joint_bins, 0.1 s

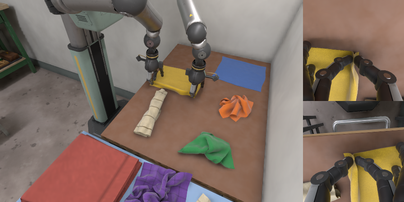R joints 100 12 -125 120 -57 -7 103, 369 -58 821, 1 -1 -100, 0 100 -1, 0, tips 0 -9 146, 23 78 145, 0 9 148, -23 78 145. L joints 92 -13 -126 52 -61 23 -109, 599 -59 822, 1 0 -100, 0 -100 0, 0, tips 0 9 146, 23 -78 145, 0 -8 149, -23 -78 145. Torso joints 730. Base. Camera 725 -750 1429, -34 63 -70, 89 45 -2

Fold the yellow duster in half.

128 128 128 128 128 128 128 0 128 127 129 128 129 128 128 129 129 128 129 128 128 128 128 129 128 128 128 1 128 129 128 128 127 128 128 126 129 128 127 127 128 128 128 128
